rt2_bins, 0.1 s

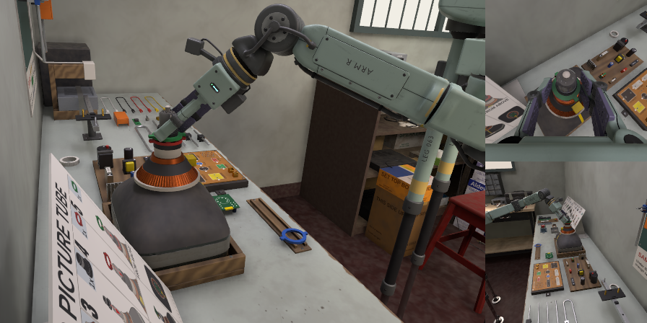R 822 -370 1006, 40 -59 -71, -83 -56 0, 50. Base. Camera 1204 147 1209, -69 -62 -38, -69 72 8

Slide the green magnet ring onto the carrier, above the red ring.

0 128 128 128 128 128 128 158 128 128 128
